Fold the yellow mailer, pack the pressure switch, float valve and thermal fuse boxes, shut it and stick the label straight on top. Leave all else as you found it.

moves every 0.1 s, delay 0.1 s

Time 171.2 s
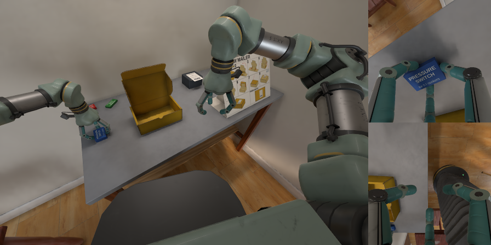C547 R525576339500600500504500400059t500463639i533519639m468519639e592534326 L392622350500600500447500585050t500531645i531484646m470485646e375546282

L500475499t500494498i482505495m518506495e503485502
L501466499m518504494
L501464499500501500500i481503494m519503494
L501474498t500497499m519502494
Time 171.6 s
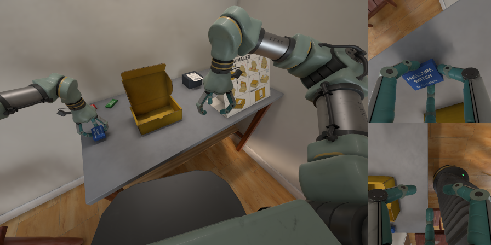C547 R525576339500600500505500400059t500463639i533519639m468519639e592534325 L391616350500600500447500585046t500527644i530486646m470486646e375542282

L501486499i481502494
Lt500498500i482501495
Lm518502495
hold
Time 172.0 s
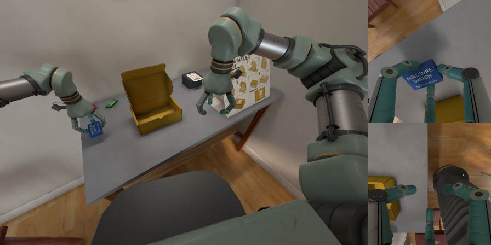C547 R525576339500600500504500400059t500463639i533519639m468519639e592535326 L392610350500600500447500585046t500526644i530486646m470486646e375538281

L504497498t500499500m519501495
L522491497499502504500i481502494m519501494
L543483497498505507500i481501494
L560478496498506509500
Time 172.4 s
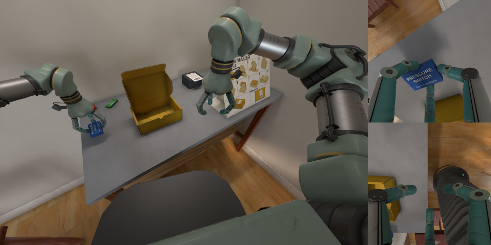C547 R525576339500600500505500400059t500463639i533519639m468519639e592535326 L393609349499600500448500585047t500526645i530485646m470485646e375538282

L564476495499505509500t500500499
L565477495501501507500t500501500i480501494m520501494
L564479495503498504500t500496498i484507495m516507495
L564481496506494500500
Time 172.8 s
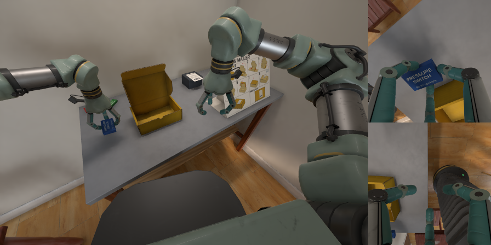C547 R525576339500600500505500400059t500463639i533519639m468519639e591534326 L416601348488599500453494588047t500527644i530484646m470484646e386529290

L563484497508490498500
L563486501510487496500
L563489507511486494500i484505495
L559492520511487493500m516505495
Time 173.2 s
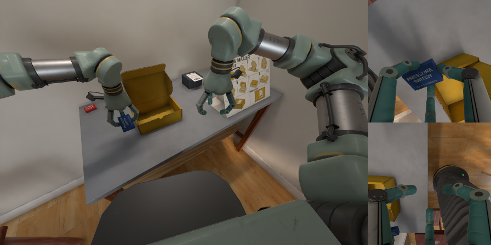C547 R525576339500600500505500400059t500463639i533519639m468519639e592534326 L439596348489599508442487581046t500526644i530486646m470486646e395527296

L553495532510490493500
L544499543506495495500
L538501550503500497500
L532504552500506499500i483504495m517504495
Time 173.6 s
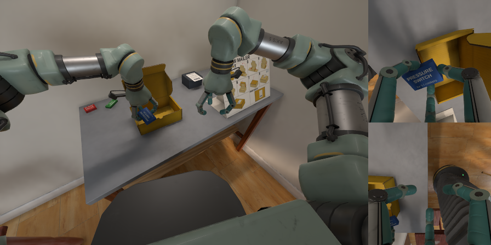C547 R525576339500600500505500400059t500463639i533519639m468519639e591534326 L455594357494598517433484573046t500526644i530486646m470486646e404529302

L529506552498510501500
L524512546497512502500
L519518540496512502500
L512529526497509501500
